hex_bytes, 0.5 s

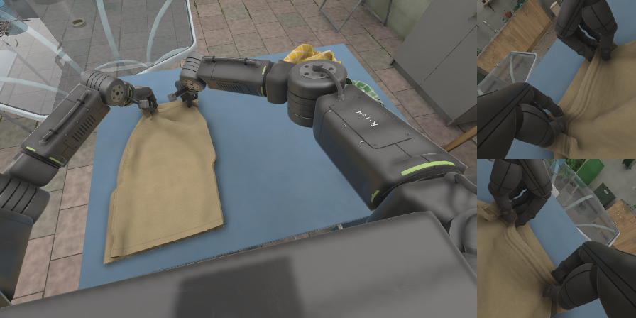R -169 516 511, 1 100 0, -59 1 81, 1, tips 14 30 104, 19 44 106, 3 42 107, -11 40 102, -23 40 92. L -285 517 478, 0 100 0, -16 0 -99, 0, tips 16 -41 100, 19 -52 107, 2 -43 104, -11 -41 102, -23 -42 92. Base. Head -12 60. Camera 1329, 0 87 50, 100 0 0

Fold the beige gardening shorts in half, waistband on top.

8197C563D7397D180DFFF80080080080080080080080080080080080080080080081E83D6358B87C1814FFF8097EF8017FE81B7FC80380E7F87FE8118007FE810801800800800800800
